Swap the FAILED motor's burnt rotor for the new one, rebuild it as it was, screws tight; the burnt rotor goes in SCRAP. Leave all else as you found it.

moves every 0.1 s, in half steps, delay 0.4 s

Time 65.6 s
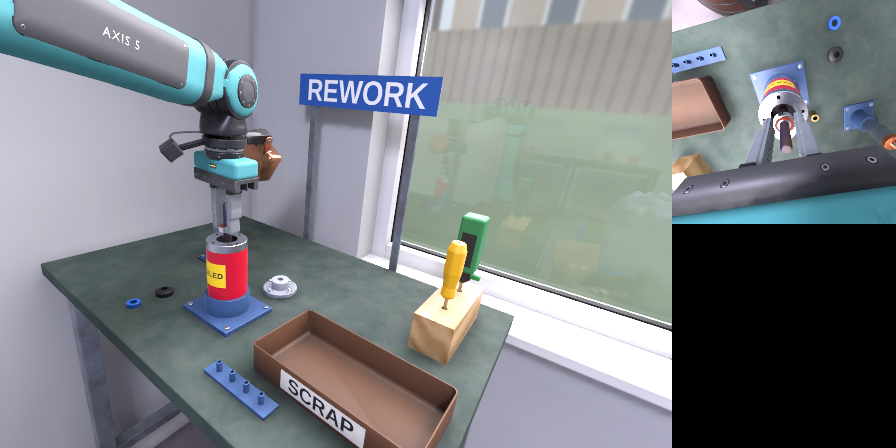C518 R454551390499600504420497560027

R498452498
R500472498
R500484498
R500494498
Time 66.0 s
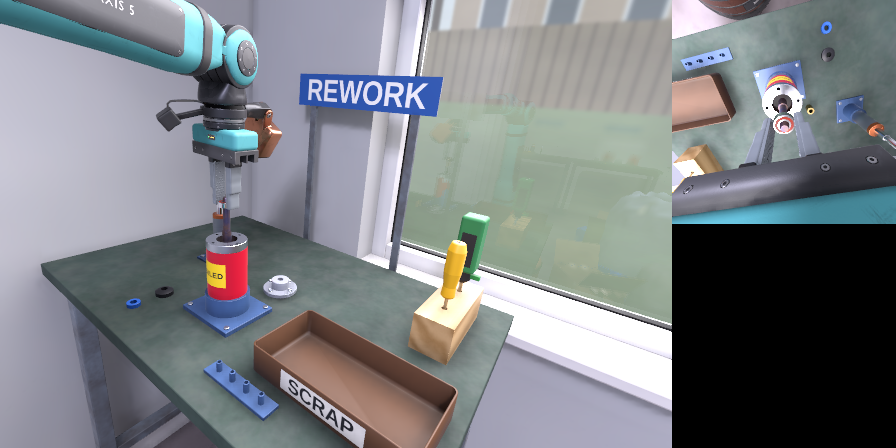C518 R454540389499600504420497560027

hold
hold
R492486498
R484478501
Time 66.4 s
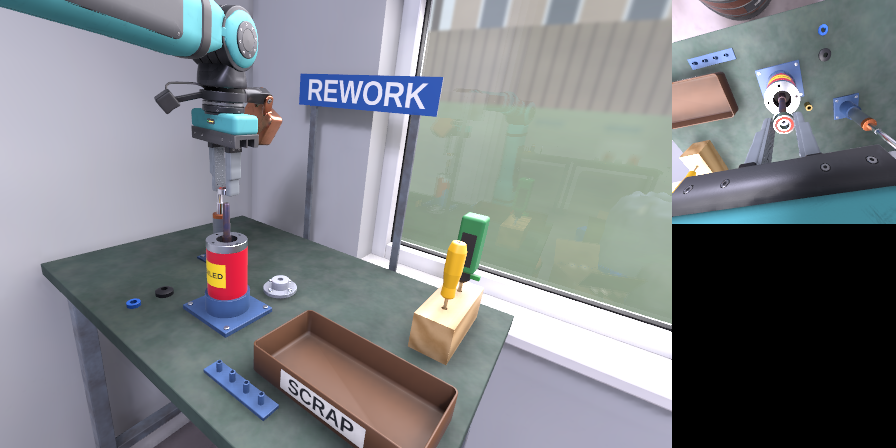C518 R455535389499600504420497560027

R457488510
R431518517498500500500
R407548524
R394570528
R388580530498500500500
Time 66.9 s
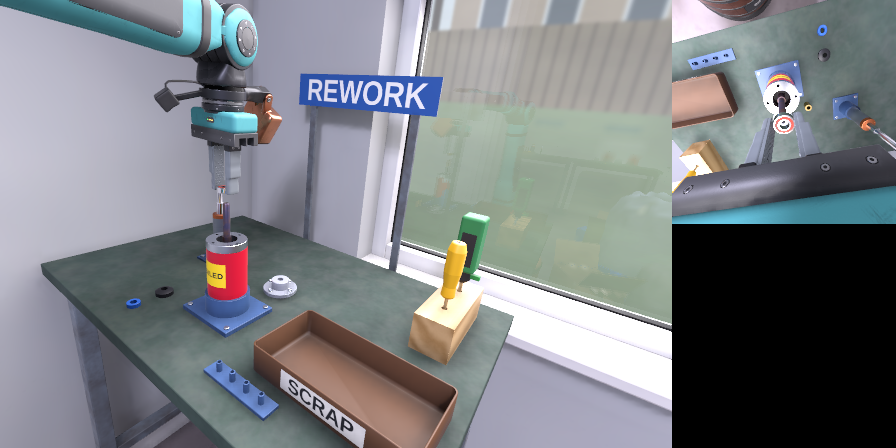C518 R454534390499600504420497560027

R386586530
R386588530
R388590530
R388590528498500502500
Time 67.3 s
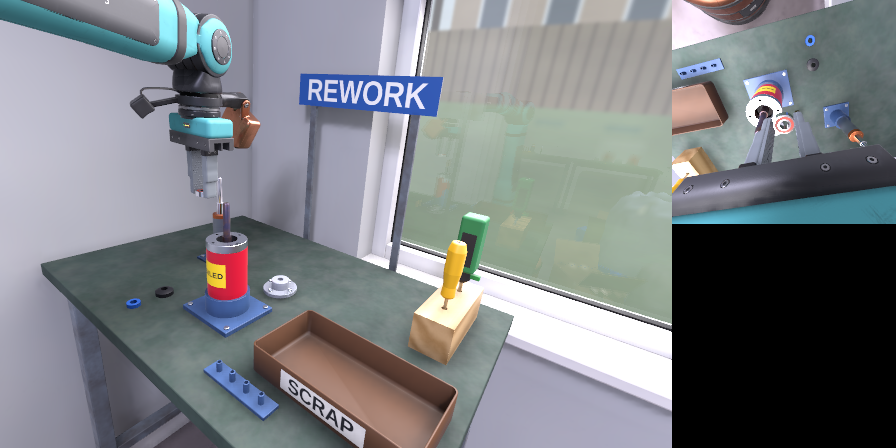C518 R442539393499600503420498560027

R388590528
R392594527
R401600525500500500500
R423612519500500500500
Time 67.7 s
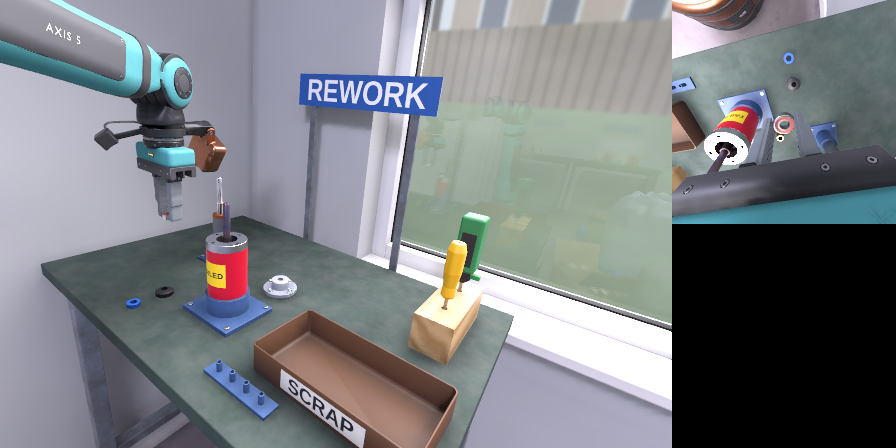C518 R424553398500600502420499560027

R447622512498500500500
R471616504
R488604500
R496576499
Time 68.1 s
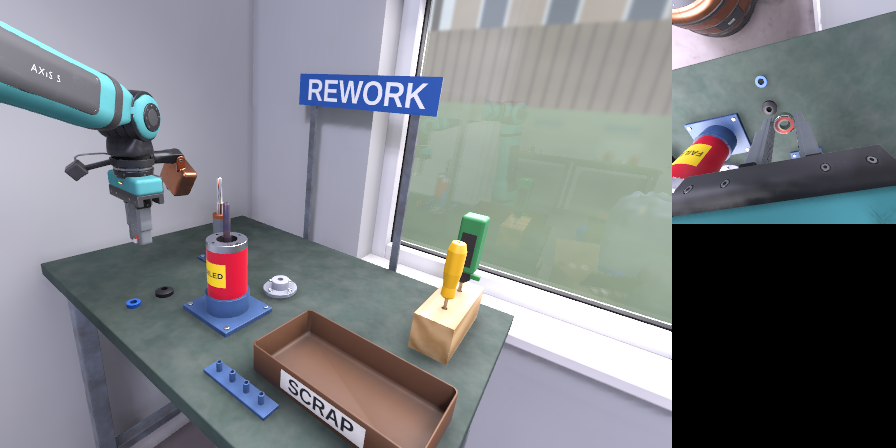C518 R407568403500600501420499560027

R498550498
hold
hold
hold
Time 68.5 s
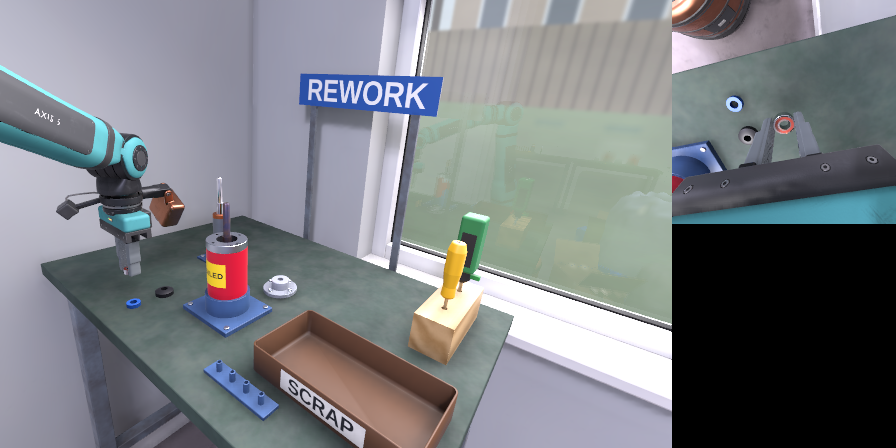C518 R401587405500600500420500560027

R500500498
hold
hold
R500500498500500500517
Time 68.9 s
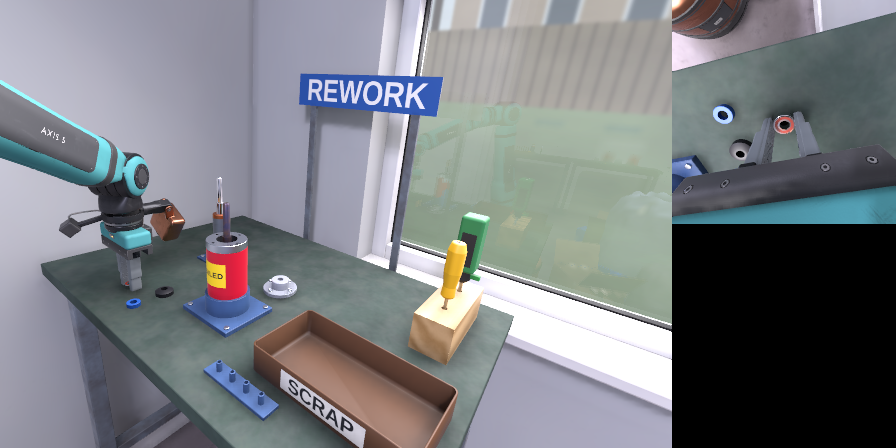C518 R401594405500600500420500560027

hold
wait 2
R498486498
R498472498
R501444496499508506500
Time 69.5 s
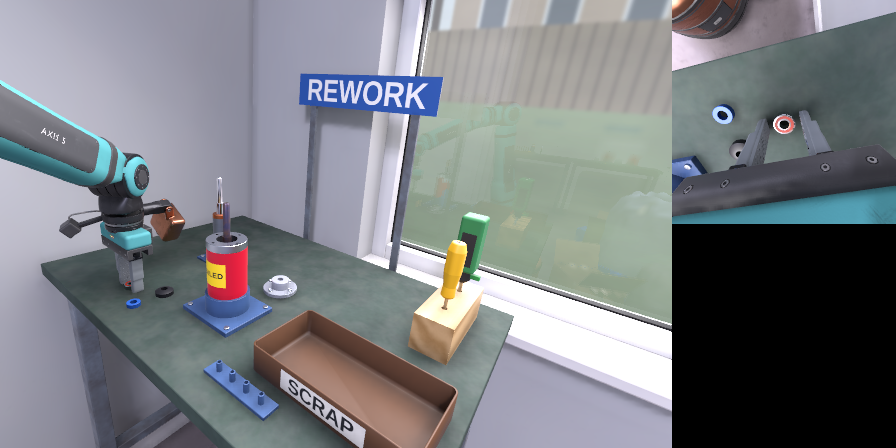C518 R401594405500600500420500560044

R505412495499518516500
R516386491497530524500
R527372487496536530500
R540368482496540532500
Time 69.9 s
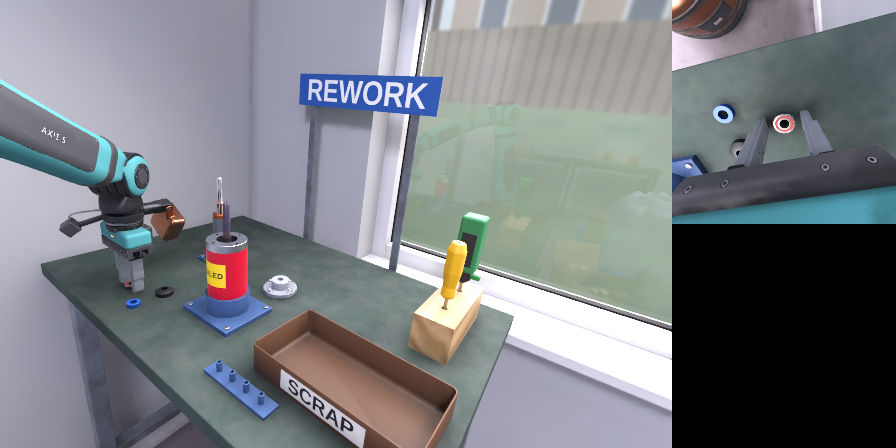C518 R401593405500600500420500560044

R553370478496540532500
R564376476496540532491
R569378473498540532500
R573380474497540534500
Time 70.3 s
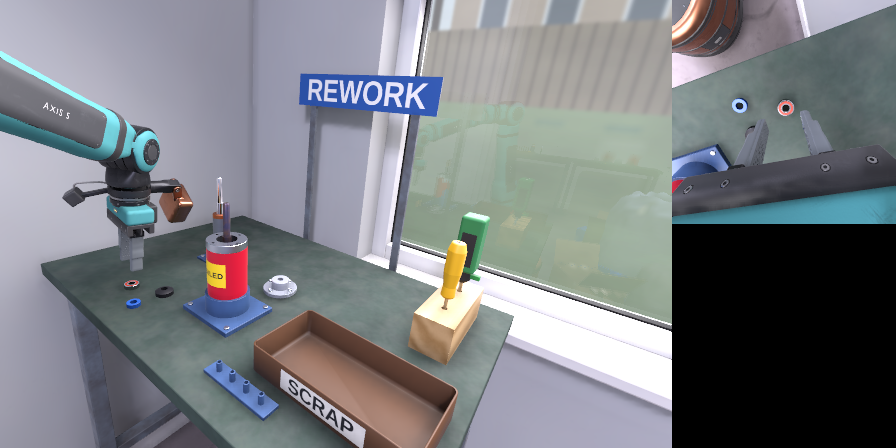C518 R403578404490599500429493570044

R573380474495542534500
R575380474495540534500
R575380474496540532500
R575380474496540532500
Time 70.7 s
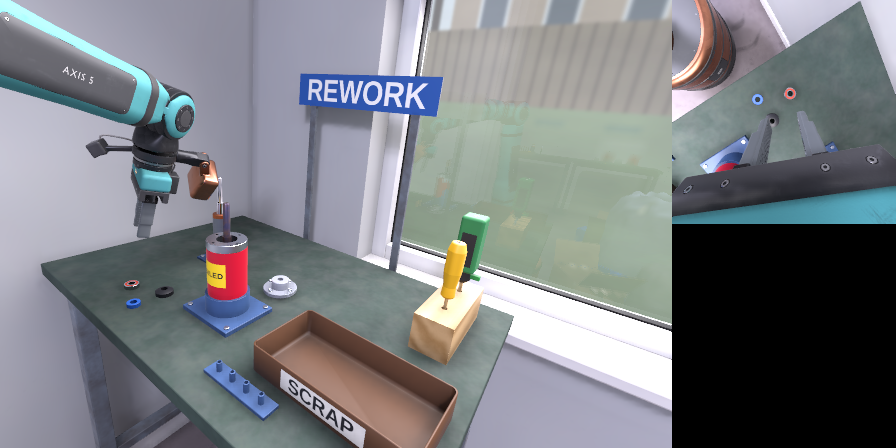C518 R412559401473596501447484584035

R575380474496540532500
R574380476496540532500
R576380477498540532500
R576382477498540532500
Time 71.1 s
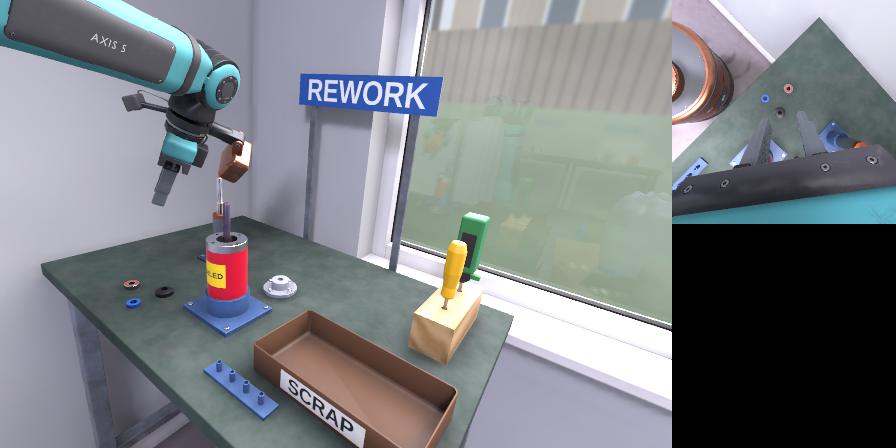C518 R423540397457590507471478593035

R579386475498540532500
R576414477496538530500
R570458477496532528500
R555516483497532526500
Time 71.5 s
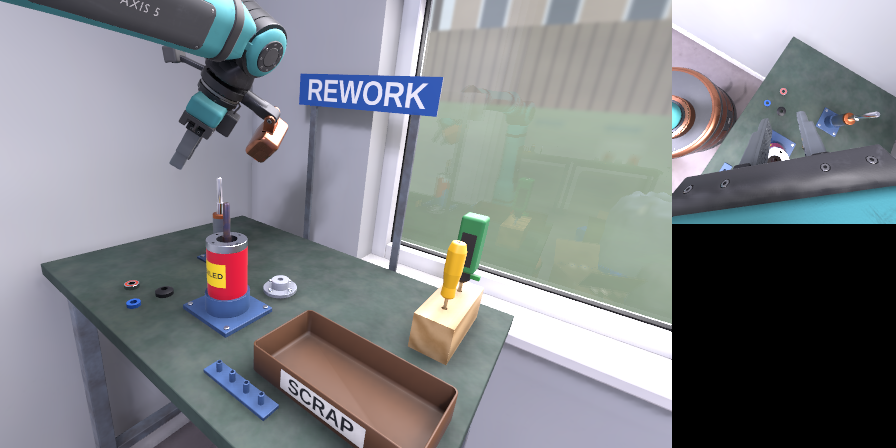C518 R435522394444582516496478597035

R537568489496534528500
R519606496496536530500
R510626500496540532500
R504634503496540532500
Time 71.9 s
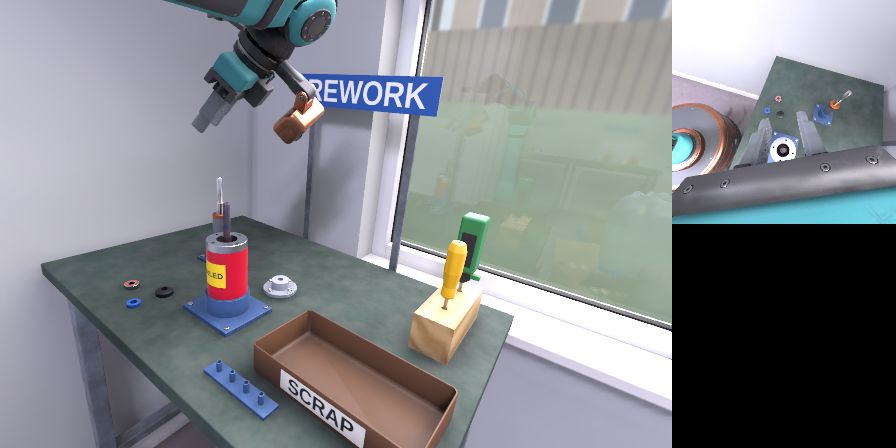C518 R447508391436572527520481596035

R502636502496542532500
R500630502496536528500
R500622500498530522500
R500600500499520514500
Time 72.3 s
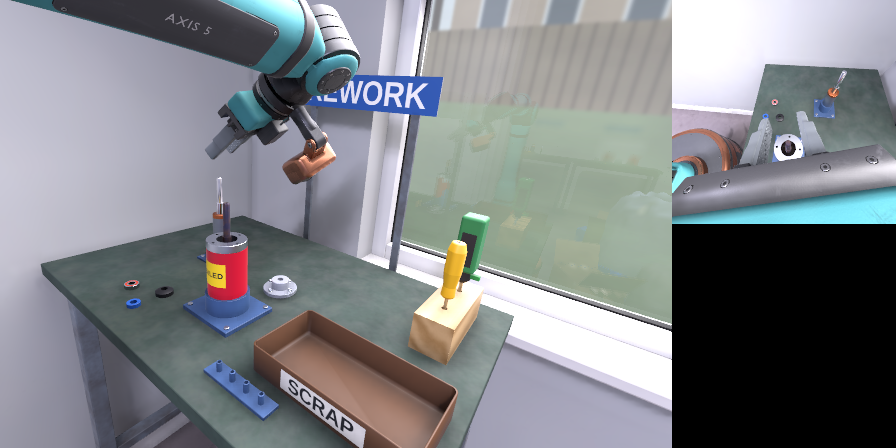C518 R452521390432562538540488591035

R500576498
R500546498
R500524498
R500508498
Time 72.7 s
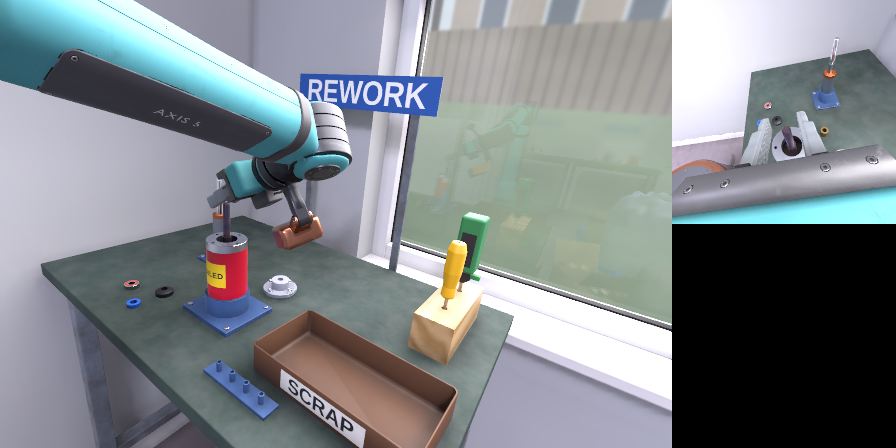C518 R452542391431552551559498581035

hold
hold
hold
R498498498500500500465
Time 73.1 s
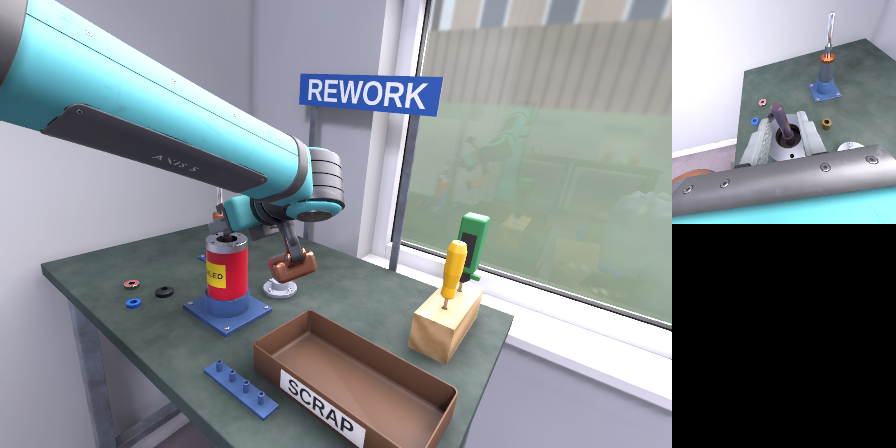C518 R453552391432549554562500578035

hold
hold
hold
R498492498
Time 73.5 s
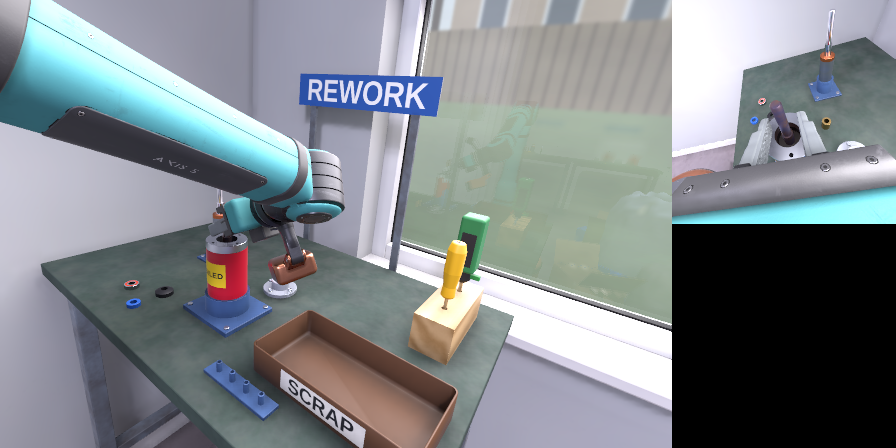C518 R453552391432550554562500578033

R498482498
R498466498
R499444496
R501422496
R501400496
R501388496
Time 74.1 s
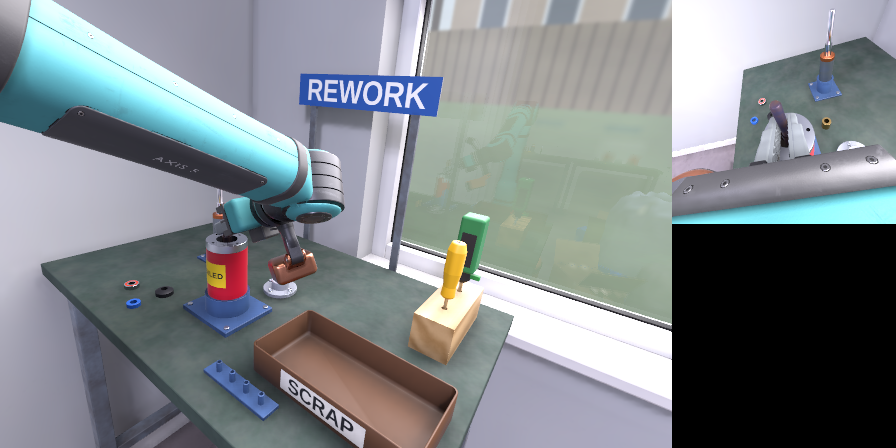C518 R453552391432550554563500578011

R501380496
R501380496
R501382496
R498390498
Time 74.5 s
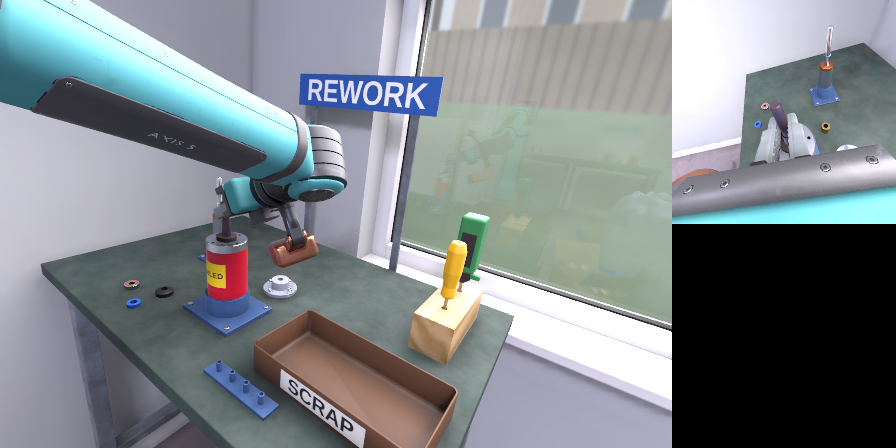C518 R453543391432550554562500578011

R498406498
R498432498
R499458496
hold
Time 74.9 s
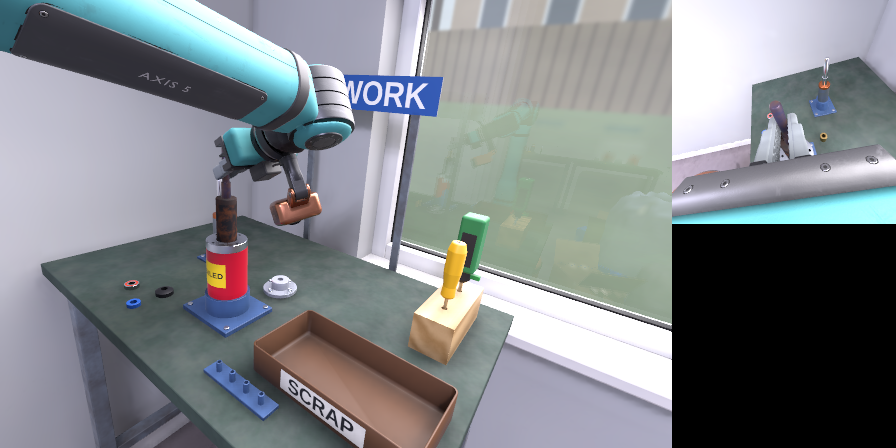C518 R453525391432550554562500578011

hold
hold
hold
R506482493498500498500
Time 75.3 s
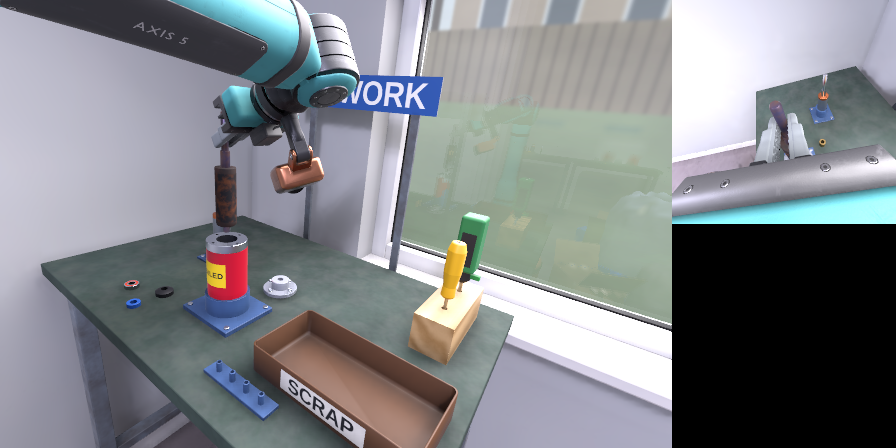C518 R453514391432550554562500578011

R513476484497500495500
R538486463494500491500
R563508441490500488500
R585538423487500483500
R595560415484500480500
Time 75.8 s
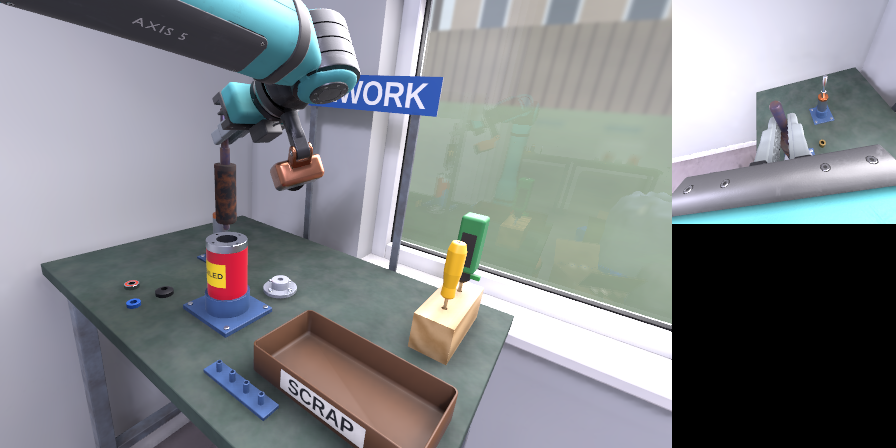C518 R453513391433550554562500578011

R598576410484500478500
R600582408482500478500
R600584408482500478500
R600584408482500478500
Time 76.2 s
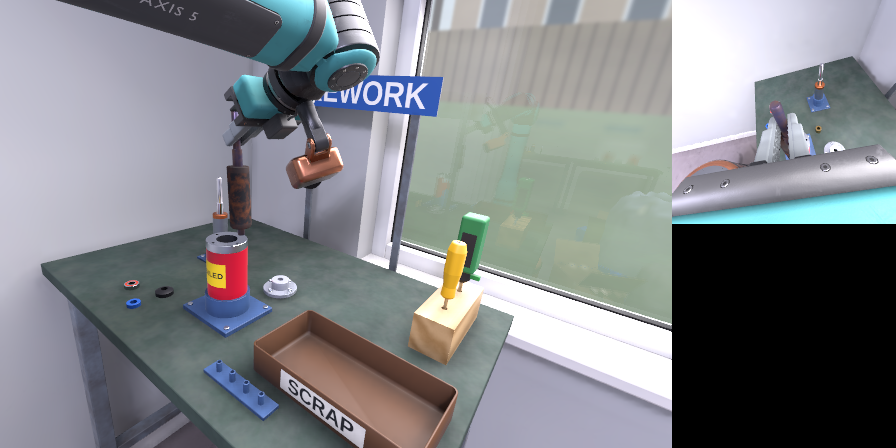C518 R461514384436558551563500578011

R600582410482500478500
R595578413484500480500
R580566426485500483500
R561548443488498487500
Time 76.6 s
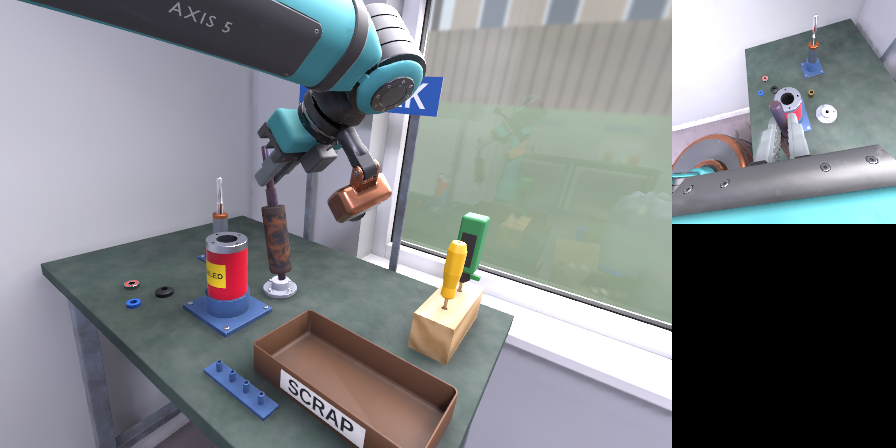C518 R476526371444569545563500578011

R536526464
R518510481
R506500493498500498500
hold
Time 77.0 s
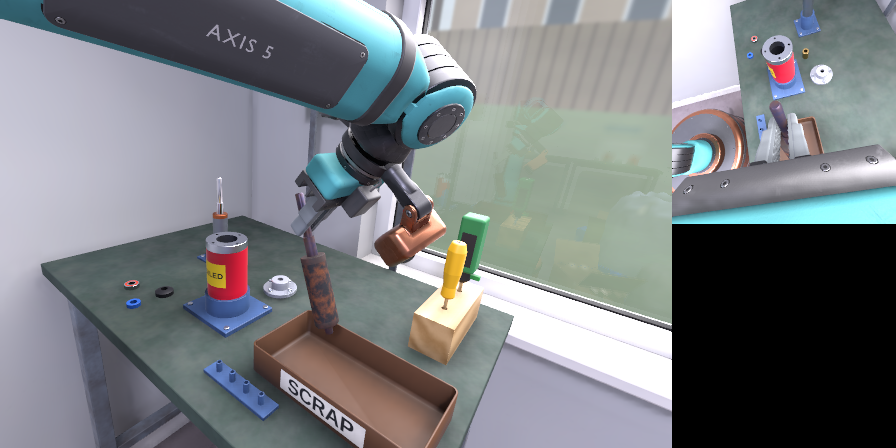C518 R491539358452579539563500578011

hold
R498494498498500498500
hold
R501500496497500495500
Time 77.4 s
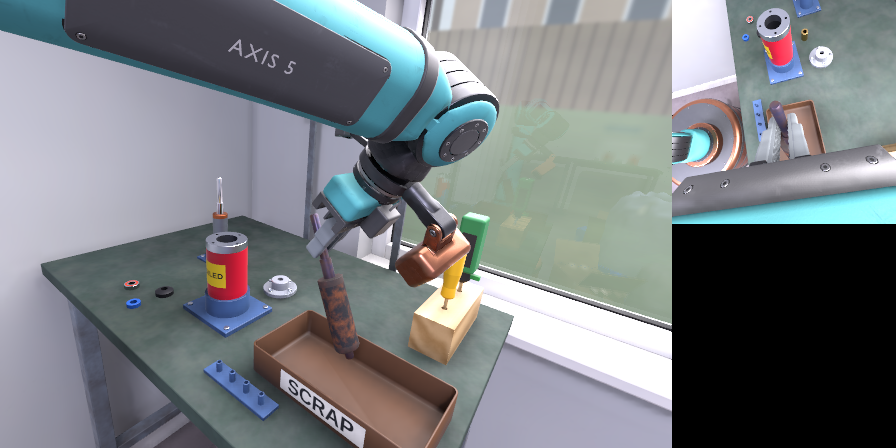C518 R496544354454581536562500578011

R506512493494500491500
R513528488489500485500
R518544483486500481500
R523558478480500476500
R528568475477500471500
